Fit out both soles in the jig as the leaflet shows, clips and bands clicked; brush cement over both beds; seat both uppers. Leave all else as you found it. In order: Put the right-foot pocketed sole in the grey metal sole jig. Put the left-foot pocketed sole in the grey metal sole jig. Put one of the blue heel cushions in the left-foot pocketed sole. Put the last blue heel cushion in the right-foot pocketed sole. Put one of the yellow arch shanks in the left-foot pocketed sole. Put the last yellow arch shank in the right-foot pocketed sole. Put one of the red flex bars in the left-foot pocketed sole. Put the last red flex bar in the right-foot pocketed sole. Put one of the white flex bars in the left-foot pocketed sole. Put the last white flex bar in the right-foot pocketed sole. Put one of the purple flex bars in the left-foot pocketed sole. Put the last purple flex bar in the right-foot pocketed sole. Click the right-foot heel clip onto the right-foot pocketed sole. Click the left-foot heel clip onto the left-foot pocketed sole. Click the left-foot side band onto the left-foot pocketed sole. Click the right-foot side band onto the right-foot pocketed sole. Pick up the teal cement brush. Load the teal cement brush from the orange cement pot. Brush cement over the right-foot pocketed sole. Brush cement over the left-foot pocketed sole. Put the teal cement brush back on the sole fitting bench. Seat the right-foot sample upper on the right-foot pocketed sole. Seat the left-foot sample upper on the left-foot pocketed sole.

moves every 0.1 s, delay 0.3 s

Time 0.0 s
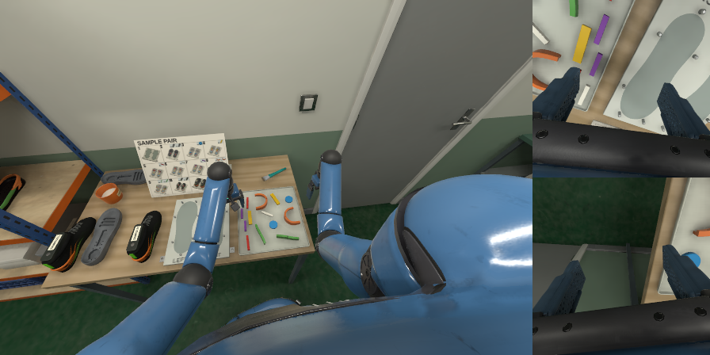C551 R563686379500600500407500462094e552646302 L463674350500600500407500463094e453638274 E478551

hold
B501502499
B503508495
B506517491
B509525487
B513532482
B516539478
B518545475
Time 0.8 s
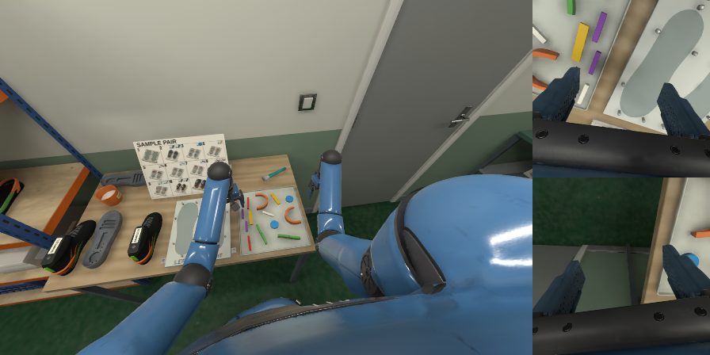C551 R562686379500600500407500463094e551646302 L462673350499600500407499463094e452638274 E478551

B520550472
B522555469
B523559467
B525561466
B526562465
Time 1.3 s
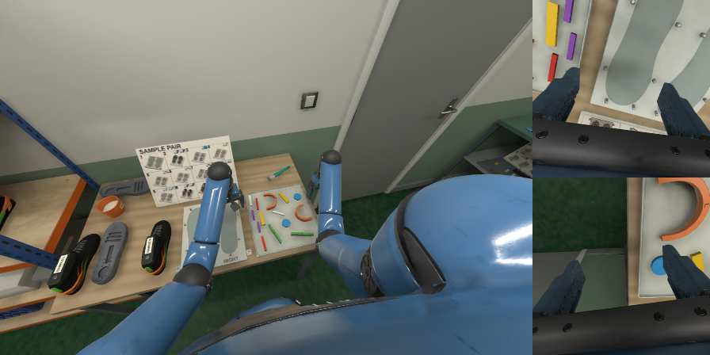C551 R563686379500600500407500462094e552646302 L463674350500600500407500463094e453638274 E478551

B526563464
B526563464
B525562465
B524559467
B522556469
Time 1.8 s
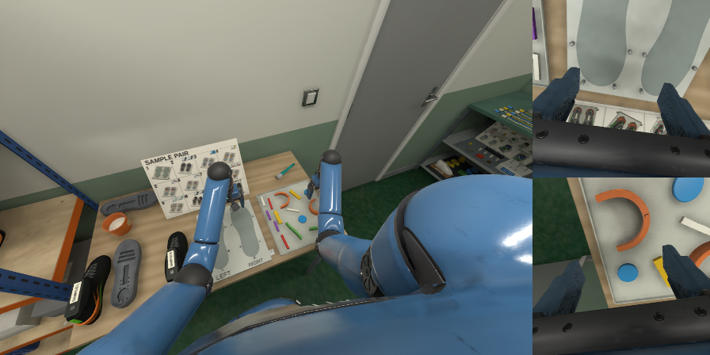C551 R563686379500600500407500462094e552646302 L463674350500600500407500463094e454638275 E478551

B520551472
B518546474
B516540478
B513533482
B510525486
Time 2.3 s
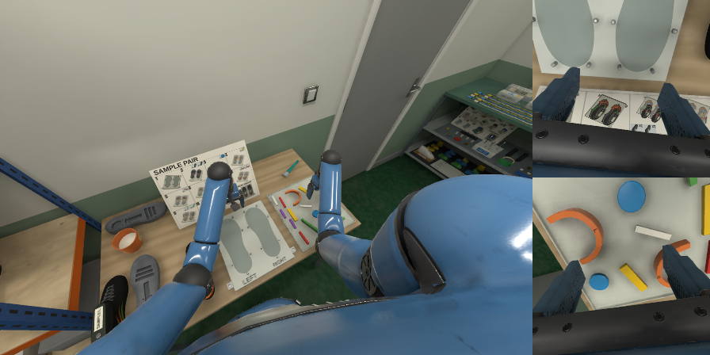C551 R563685379500600500407500462094e553646302 L463674350500600500407500463094e454638275 E478551

B507518489
B503510494
hold
hold
hold
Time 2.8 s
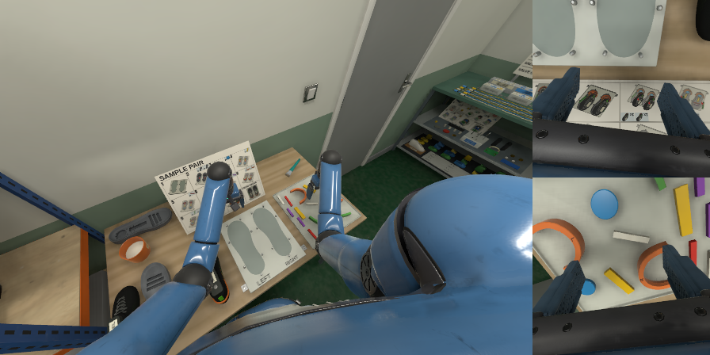C551 R563686379500600500407500462094e553646302 L463674350500600500407500463094e455638274 E478551

hold
hold
hold
hold
hold
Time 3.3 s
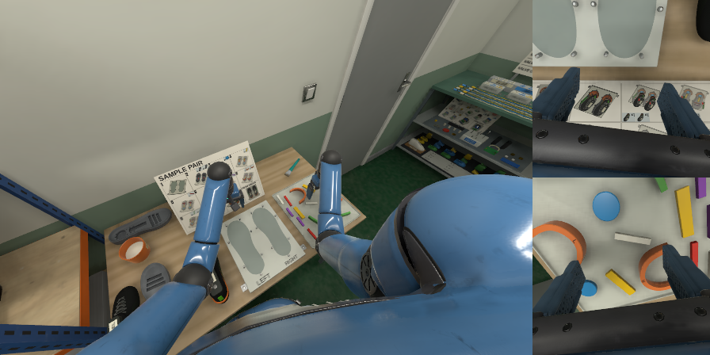C551 R563686379500600500407500462094e552646302 L463674350500600500407500463094e453638274 E478551

hold
E506505
E523519
E542535
E548540
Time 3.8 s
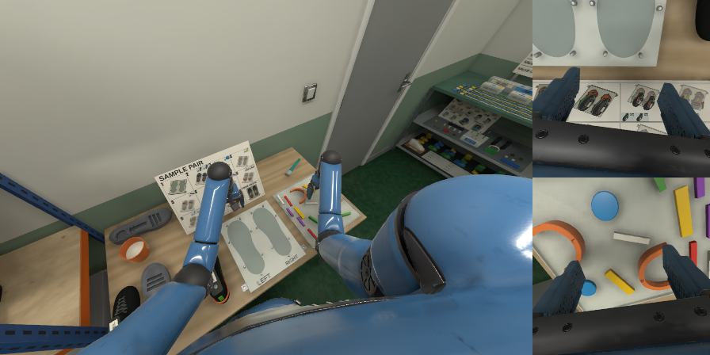C551 R564686379500600500407500463094e552646302 L464673351500600500407500463094e453638275 E479551

E535529
hold
hold
hold
hold
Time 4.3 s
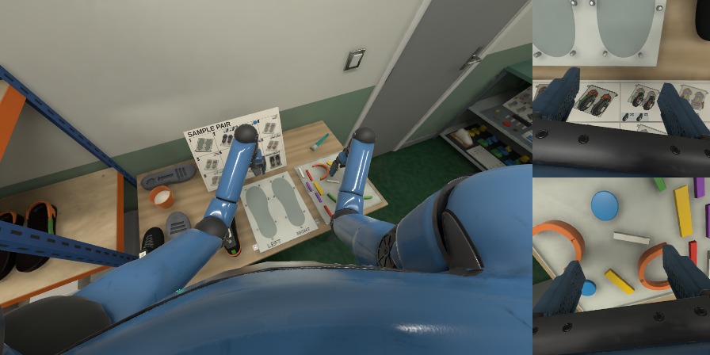C560 R590683367500600500402500481094e565643293 L487671358500600500402500481094e463635285 E489560

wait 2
L490500491504499499500
L479501481508498498500
L471502473508498497500
L466502469507498498500
L464502468506498499500
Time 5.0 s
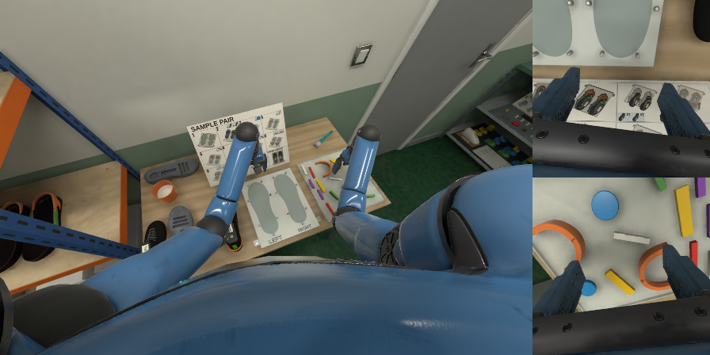C560 R591683366500600500402500482094e565643292 L483671354501600506402503481094e459640279 E490560

L465503468504497500500
L465504467502497501500
L465505467501498501500
L465505467501498501500
L464505466500497502500
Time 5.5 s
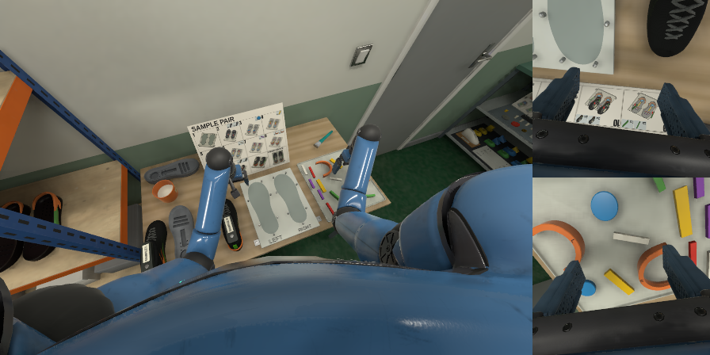C560 R591683366500600500402500482094e566643293 L464672337503599516403507477094e450649256 E490560

L464506466498497502500
L465508466498497502500
L465509466497497502500
L465510466496497502500
L465512467495497501500
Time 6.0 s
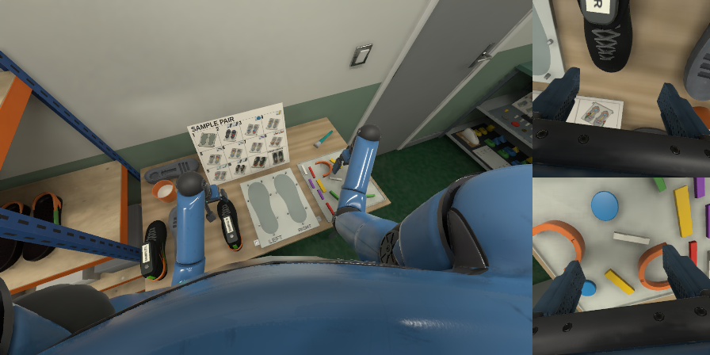C560 R591683366500600500402500482094e566643293 L445676318500599516404505472094e446652236 E490560

L466514467494498501500
L467517466492498500500
L469520468491498499500
L476522476494498499500
L484521484496498500500
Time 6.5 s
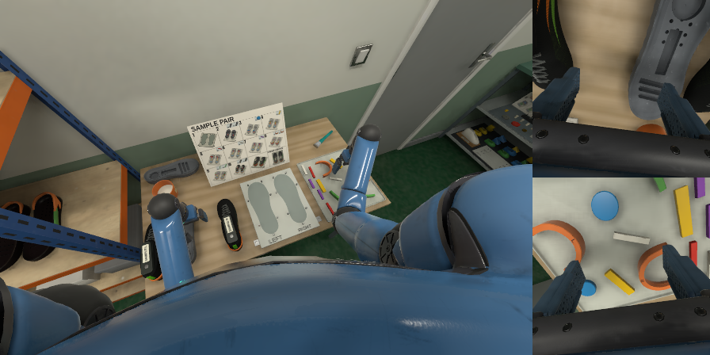C560 R591683366500600500402500482094e565643293 L426683299499600506406501467094e450651224 E490560

L492512492
L497504498
hold
hold
L497508498
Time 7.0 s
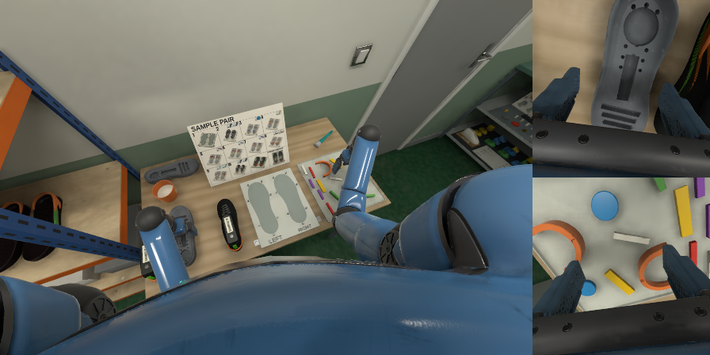C560 R591683366500600500402500482094e565643293 L418691291500600500406500465094e453650222 E490560

L494516496
L496519496
L498519498501500500500
L499519500
L500517501
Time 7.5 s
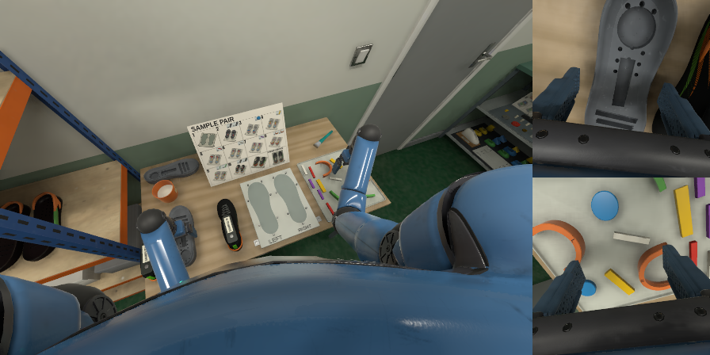C560 R591683366500600500402500482094e565643293 L417696290500600500406500465094e455650221 E490560

L501510500
hold
hold
L500499500500500500460
L500499500500500500460
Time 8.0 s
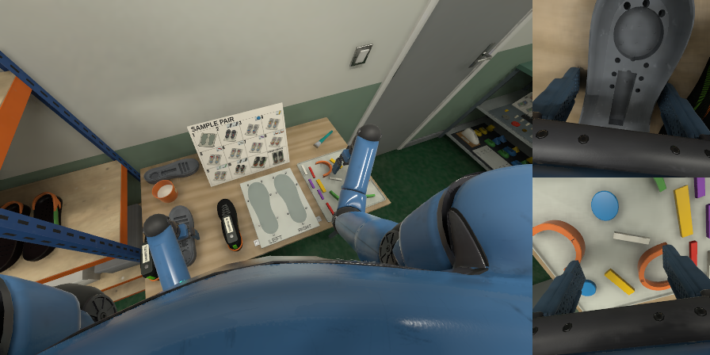C560 R591683366500600500402500482094e565643293 L417704290500600500406500465094e455650220 E490560

L500500500500500500460
hold
L500500500500500500460
L500500500500500500460
L500500500500500500490
L500500500500500500490
L500500500500500500490
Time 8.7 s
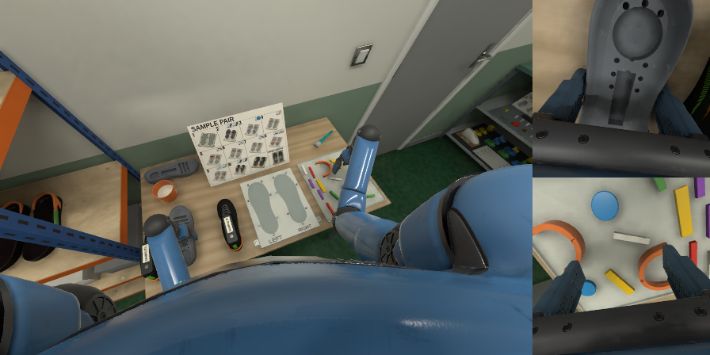C560 R591683366500600500402500482094e565643293 L417703290500600500406500465079e455650220 E490560

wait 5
L507486503
L516473506
L526468510
L535467512
L538467515503500500500
L538468516507500500500
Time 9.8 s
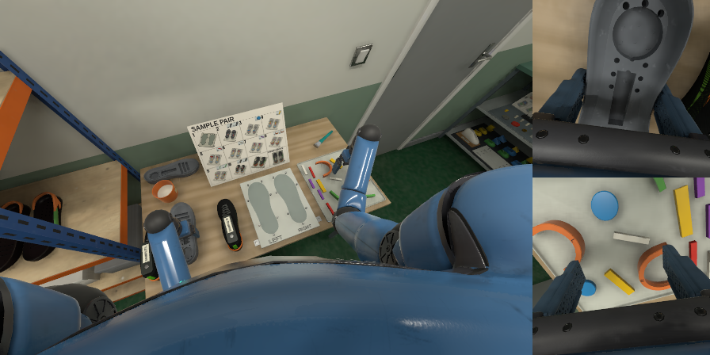C560 R591683366500600500402500482094e566643293 L423694293499600500406500465079e453650220 E490560

L538468517511500499500
L539468517513500498500
L542473518511500497500
L545480519508501496500
L548488519504501495500
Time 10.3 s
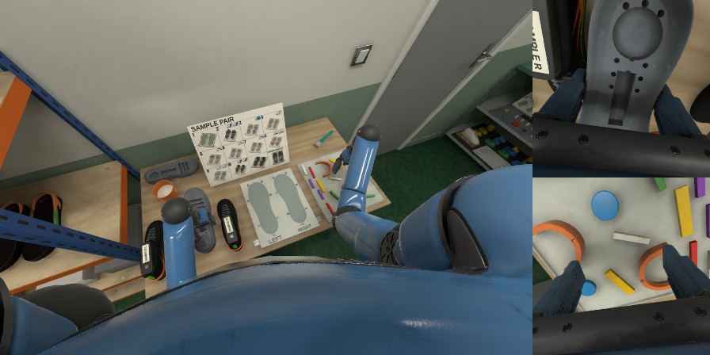C560 R591683366500600500402500482094e565643293 L444676302499599515406504465079e447650220 E490560

L550496519501500495500
L550501519499500496500
L550503518497501497500
L549508516495501498500
L547513515494500500500
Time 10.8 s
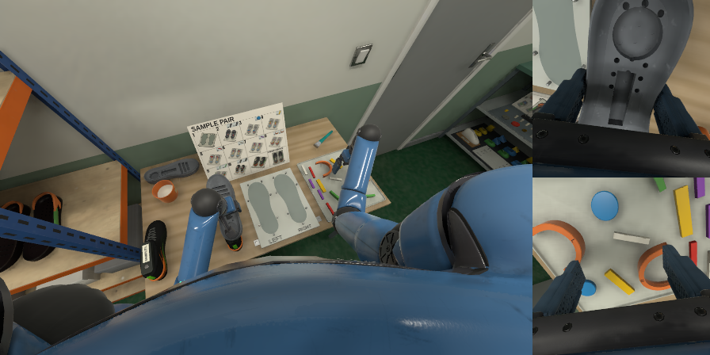C560 R591683366500600500402500482094e565643293 L471671312506598521407513466079e445652233 E490560

L546516516493500501500
L546517516492500502500
L545517515491500504500
L545516515492500505500
L546516517495500503500
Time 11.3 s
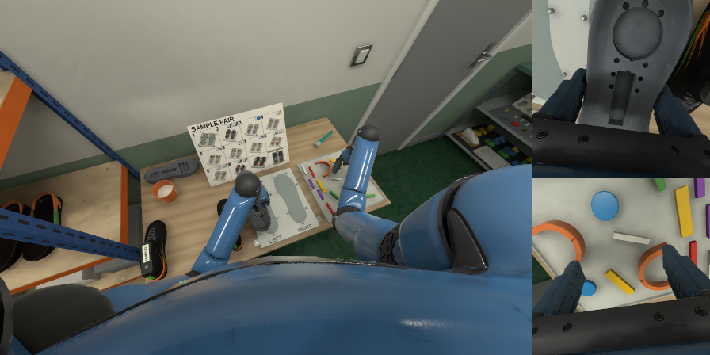C560 R591683366500600500402500482094e565643293 L497679321504600508406507465079e456650252 E490560

L546517517
L546517517
L545516517
L538515515
L528513511
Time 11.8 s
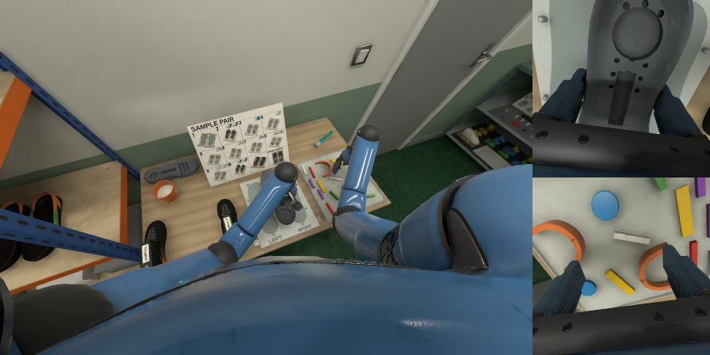C560 R591683366500600500402500482094e565643293 L522688329499600499406499465079e472642268 E490560

L515507506
L505502502
hold
hold
hold
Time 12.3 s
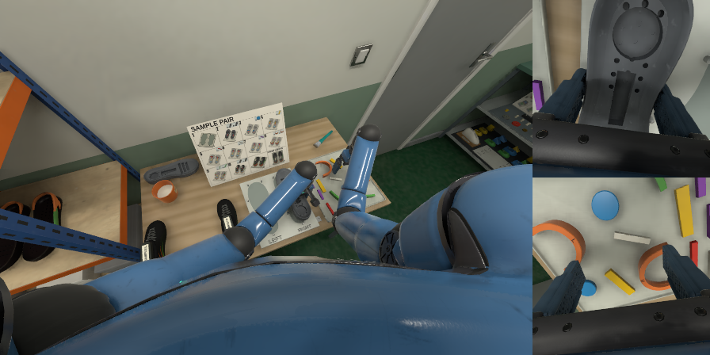C560 R591683366500600500402500482094e565643293 L534694334500600500406500465079e481635275 E490560

hold
L499502501501501500500
L498504502
L499506501
L500507500
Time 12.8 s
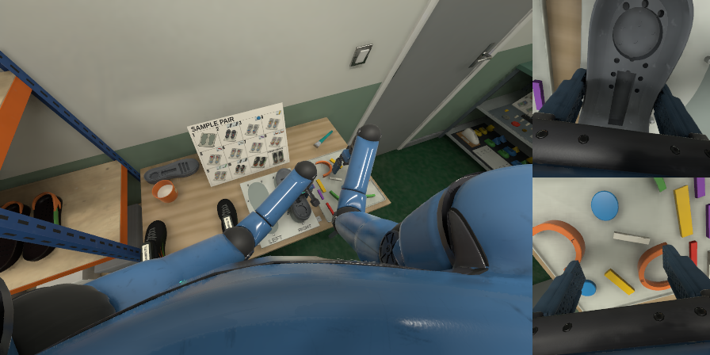C560 R591683366500600500402500482094e565643293 L534694334500600500406500466079e481635275 E490560

L500508500
L500508500
L500508500
L500510499
L500510499
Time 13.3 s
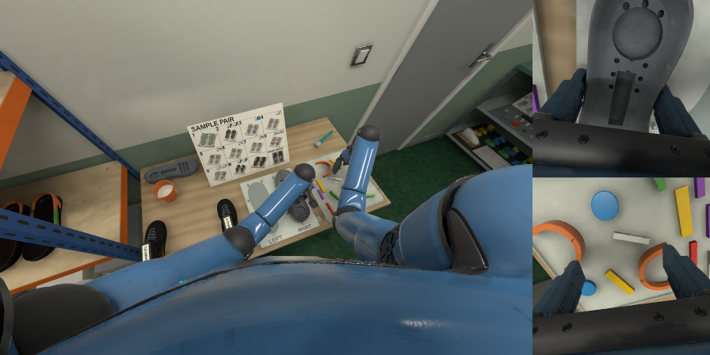C560 R591683366500600500402500482094e565643293 L534698335500600501406500466079e481635275 E490560

hold
hold
L500502499
L500495499
L500489499
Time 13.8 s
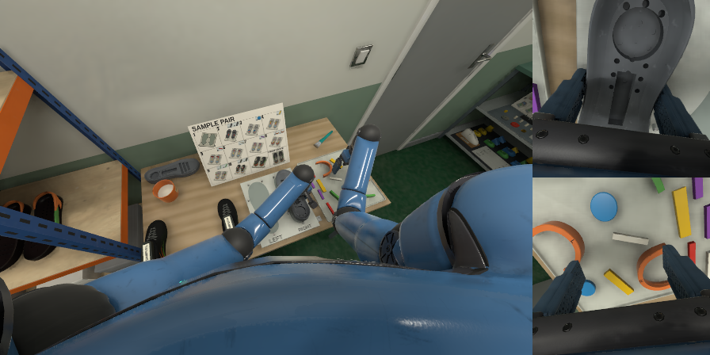C560 R592683367500600500402500482094e566643294 L535698336502600503406503466079e481636275 E490560

L500486500
L499490499
hold
hold
R500500500
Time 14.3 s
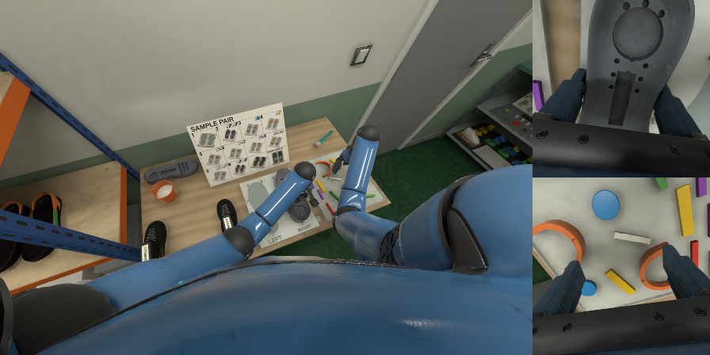C560 R591683366500600500402500482094e565643293 L534694335500600501406500466079e481636275 E490560

L500501501
L500505500
L500508500501500501500
L500510499
L500510500
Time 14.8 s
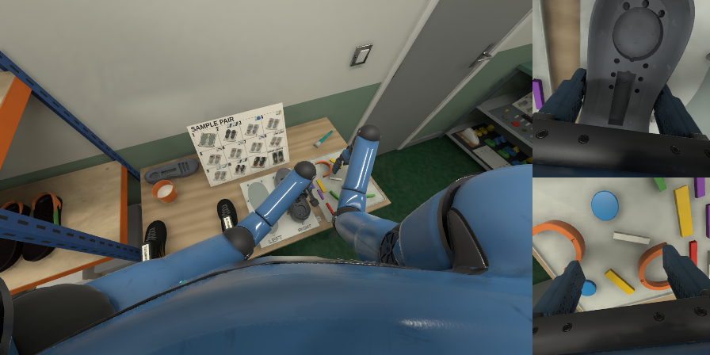C560 R591683366500600500402500482094e565643293 L534695335500600501406500466079e481635275 E490560

L500509500
L499510500
L499511500
hold
hold
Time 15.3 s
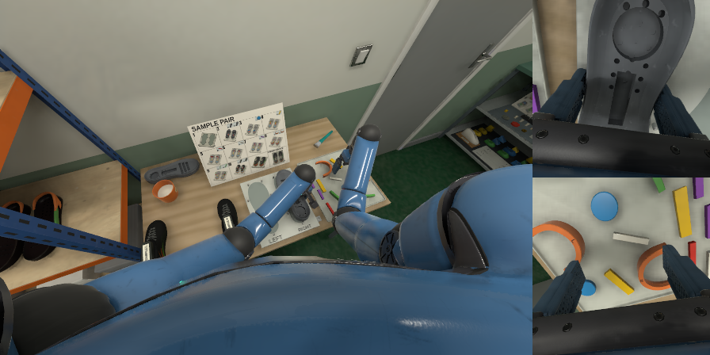C560 R591682367500600500402500482094e566643294 L535698336501600503406502466079e481636275 E490560

L499503499
L499496499
L500490499
L500486500
L499490499
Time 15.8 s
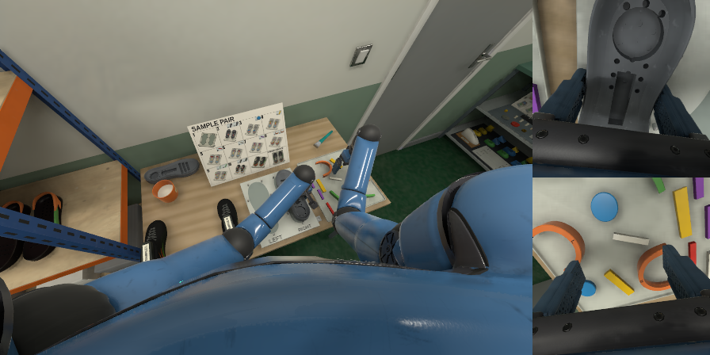C560 R591683366500600500402500482094e565643293 L534698335499600502406500466079e481636274 E490560

hold
hold
hold
L500504501501500500500
L500509500
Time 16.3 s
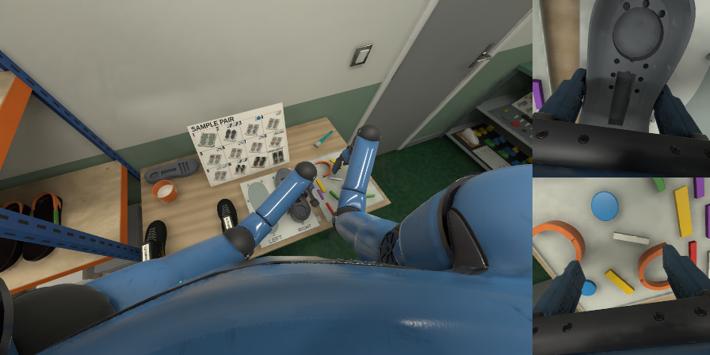C560 R591683366500600500402500482094e566643293 L534694335499600502406500466079e481635275 E490560

L500510499501499500500
L500509499
L500509499
L500510500
L500510500
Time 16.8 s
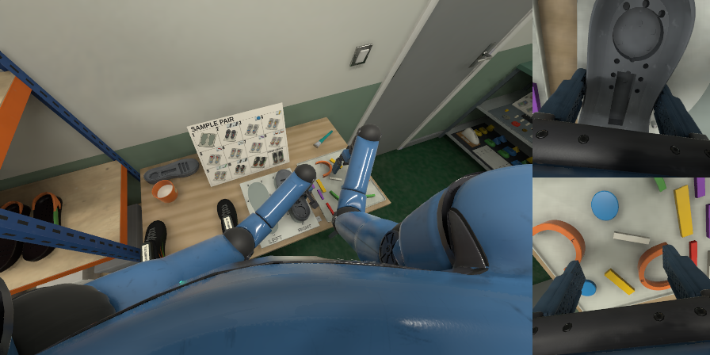C560 R591683366500600500402500482094e565643293 L534698335499600503406500465079e481636274 E490560

hold
hold
L500503499
L500496499
L500490499
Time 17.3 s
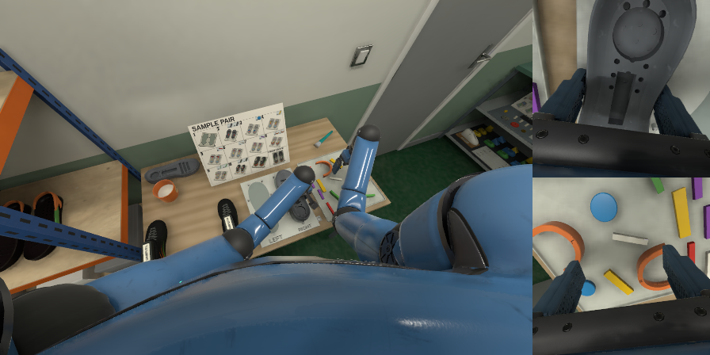C560 R591683367500600500402500482094e566643294 L535698336501600505406502465079e481636275 E490560

L500486500
L499490499
L499495499
hold
hold
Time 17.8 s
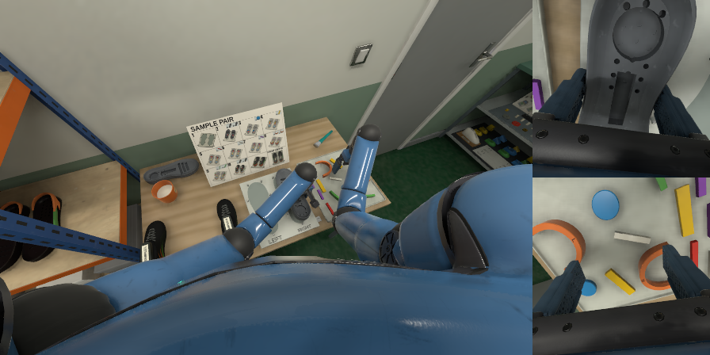C560 R591683366500600500402500482094e565643293 L534694335499600503406500465079e481636274 E490560

L500495499
L498491498
L496497496500500501500
L496505496
L498505497
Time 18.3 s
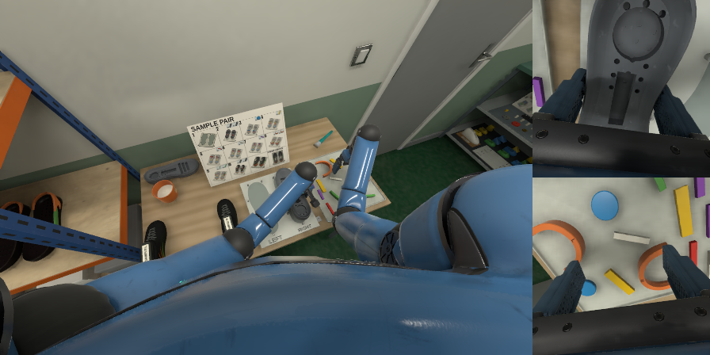C560 R591683366500600500402500482094e565643293 L533692334499600503406500465079e480636273 E490560

L499502499
L500500500
hold
hold
L500502500
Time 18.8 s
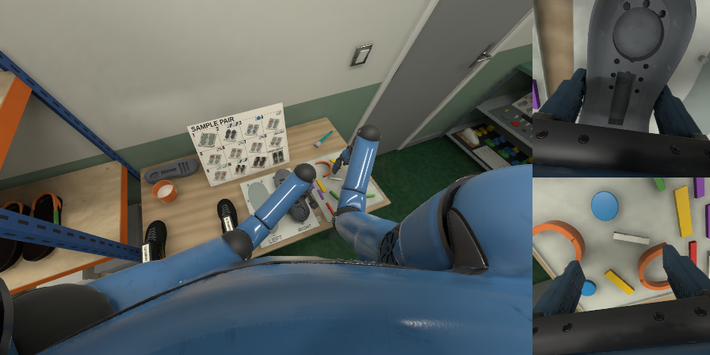C560 R591683366500600500402500482094e565643293 L533694333498600503406499465079e480637273 E490560

L499504501501500500500
L499506501
L500508500
L500508500
L500508500
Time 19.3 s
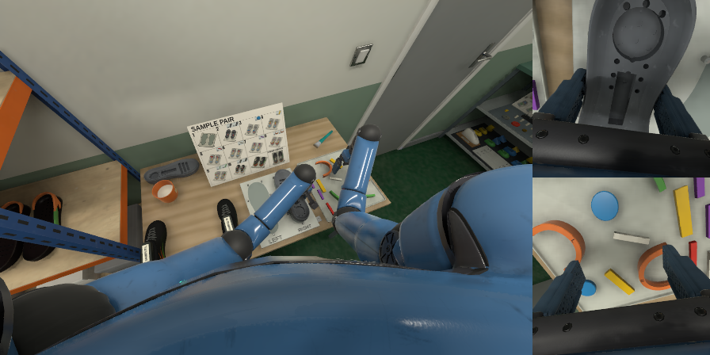C560 R591683366500600500402500482094e565643293 L532696334498600503406499465079e480637273 E490560

L500508500
L500507500
L500503500
hold
hold
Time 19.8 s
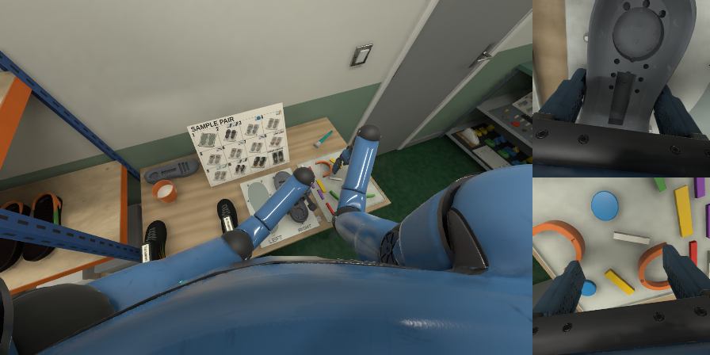C560 R591683366500600500402500482094e565643293 L533700334498600503406499465079e480637273 E490560

L500500500500500500515
hold
hold
hold
hold
hold
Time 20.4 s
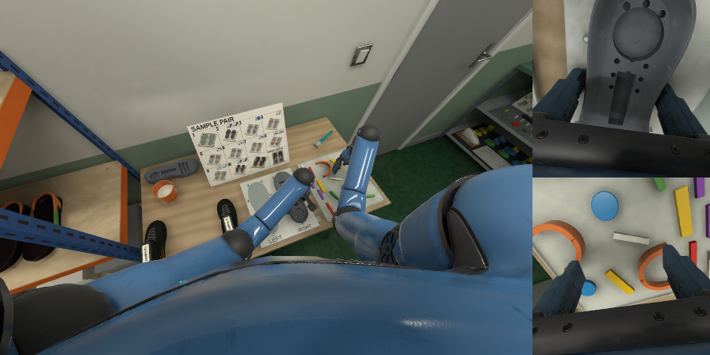C560 R591683366500600500402500482094e565643293 L533701334498600503406499465094e480637273 E490560

R500493500502500499500 L499493499
R500483501504500498500 L499481499
R500477501506500498500 L500469500
R501476501506500498500 L500460500
R501482501504500499500 L500456500501500499500
L500456500
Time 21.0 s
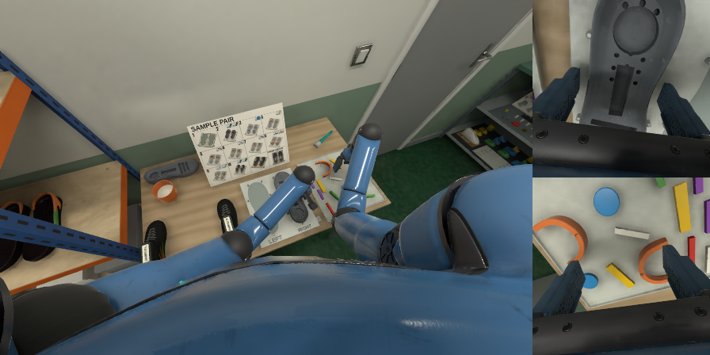C560 R591677367502600506402503482094e565643292 L532693334498600503406500465094e480637273 E490560

R500499500 L500461500
L501468501500500500500
L501479500
hold
hold
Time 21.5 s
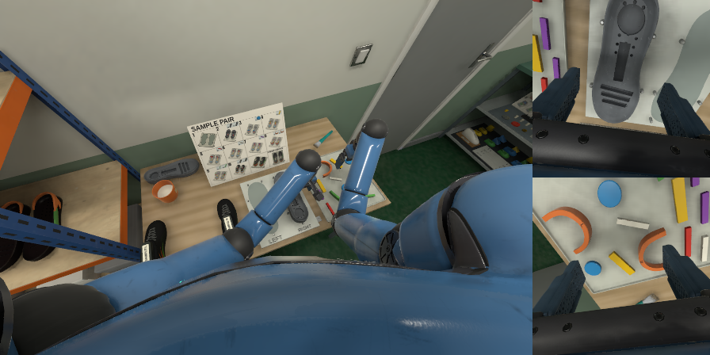C560 R592672367503600509402505482094e565643291 L533671334500600505406501465094e481635275 E490560

L500500500
hold
R500501500 L500501500
R500507500e500508500 L500508500e499509499
R500516500e500517500 L499516500e500518499
R500523500e499522499 L499522500e499522499
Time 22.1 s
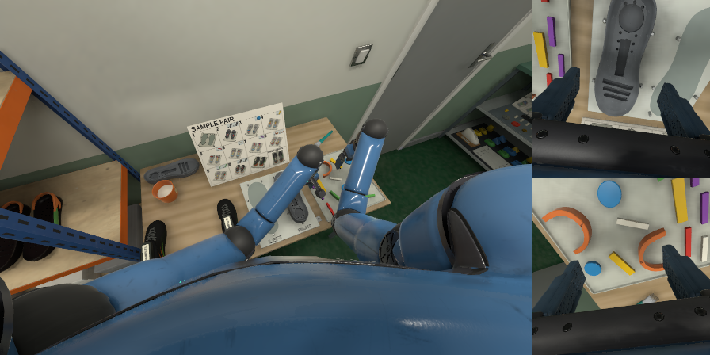C560 R592672367503600509402505482094e565643291 L533669334499600505406501465094e482635275 E490560

R500526500e499522498 L500526500e499522498
R500524500e499521498 L500524500e499522499
R500520500e500521499 L500520500e500521499
R500518500e500521500 L500519500e500521500
R500517499e500521501 L500517499e500521500
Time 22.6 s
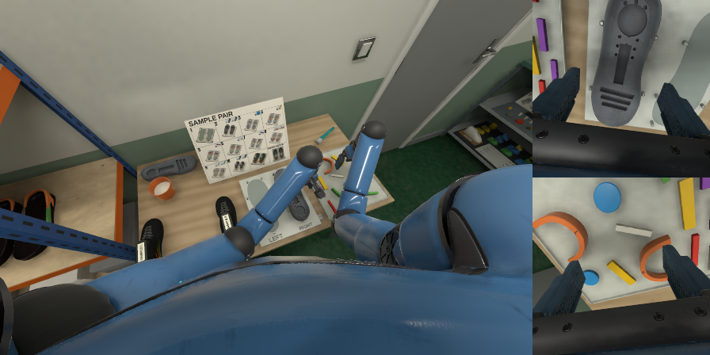C560 R592674367503600509402505482094e565645291 L532671334499600504406501465094e481636275 E490560

R500511500e500517501 L500511500e501517501
hold
L500500500
hold
hold
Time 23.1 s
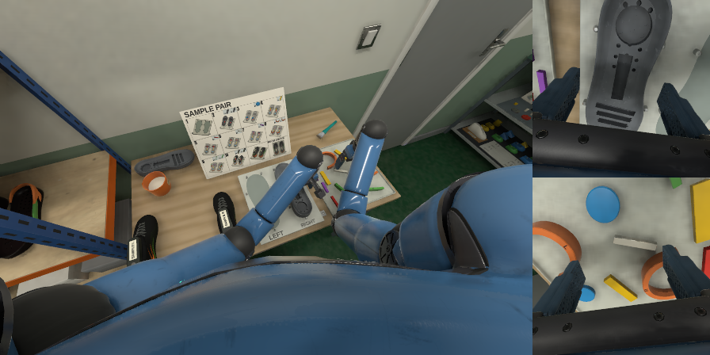C560 R592672367503600509402505482094e565643291 L532669334500600505406501465094e482635275 E490560

hold
L485500501503505498500
L468499502506510496500
L456498503506512496500
L450498504506513497500
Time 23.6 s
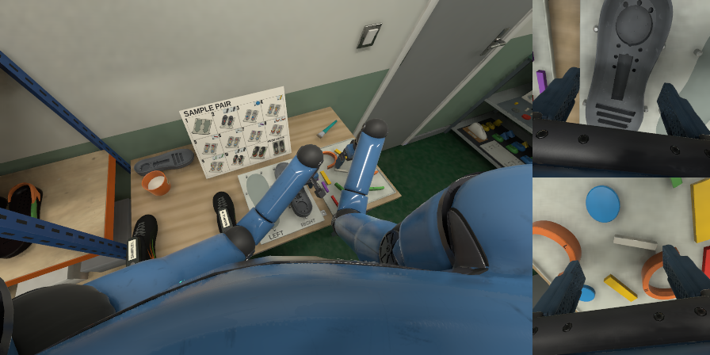C560 R592672367503600509402505482094e565643292 L532668334500600505406502466094e479637274 E490560

L449499504506514499500
L450499505505514501500
L449498506505514502500
L449498507505514503500
L449498508504514504500
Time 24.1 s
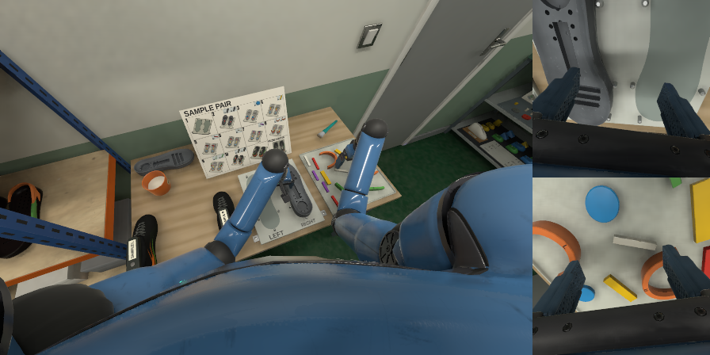C560 R592672367503600509402505482094e565643292 L507668336508598516401510491094e463645265 E490560

L448498508503513505500
L448499509503513506500
L449499510503514506500
L449498511502514506500
L449498512501513506500
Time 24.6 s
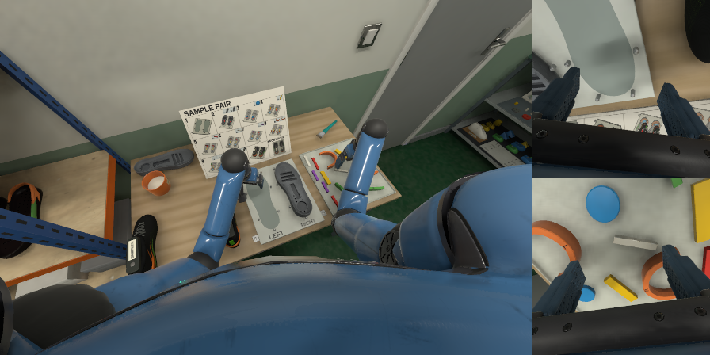C560 R592672367503600509402505482094e565643292 L478666340507597521402504518094e453648260 E490560

L449498513501513507500
L449498514501513507500
L449498514499514507500
L450498515498514507500
L450498516498513506500
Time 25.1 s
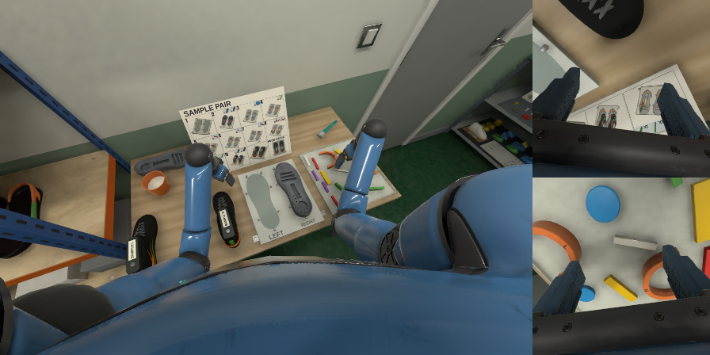C560 R592672367503600509402505482094e565643292 L449666346503597523410492544094e446647263 E490560

L450498516497513506500
L451498517496514505500
L452498518495514504500
L452498518493514503500
L452498518492514501500
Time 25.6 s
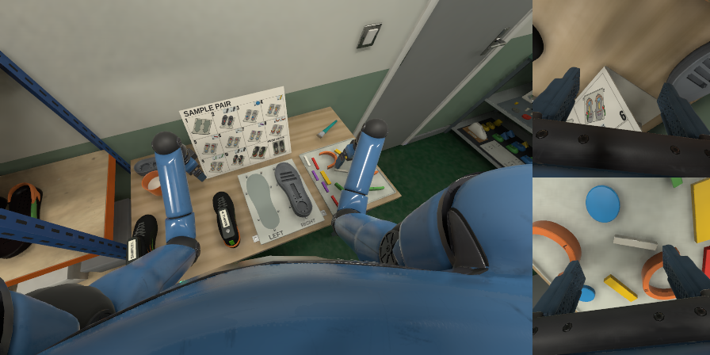C560 R592672367503600509402505482094e565643292 L421665354498598519426486566094e437642275 E490560

L453498519491514500500
L454499519491514499500
L455503521494514499500
L457509521498513500500
L466514517500510501500
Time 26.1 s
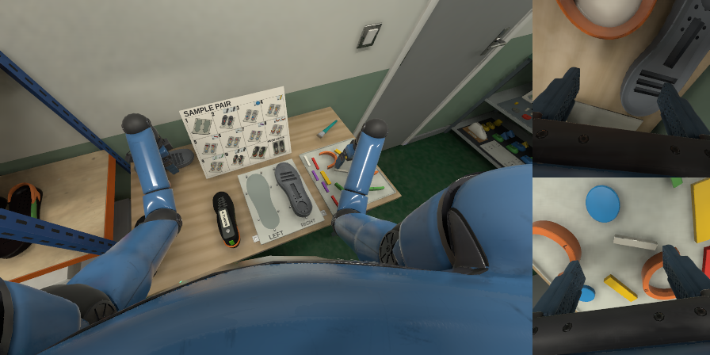C560 R592672367503600509402505482094e565643292 L395664364500600504448496585094e422627293 E490560

R500500499 L477516513501507501500
L488511507501504501500
hold
L501500501
hold
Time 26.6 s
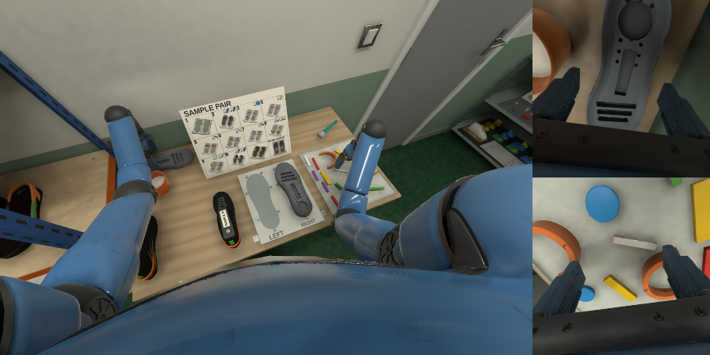C560 R592672367503600509402505482094e565643291 L376671373501600500465501594094e412614302 E490560

L501501501
L501509501500499501500
L501517501
L501520500500499500500
L500518500
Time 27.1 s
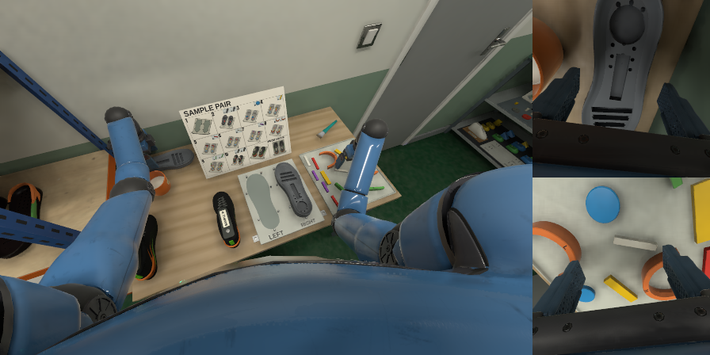C560 R592672367503600509402505482094e565643291 L376672373500600500466500594094e413614302 E490560

L500517500
L500515500
L500509500
hold
hold
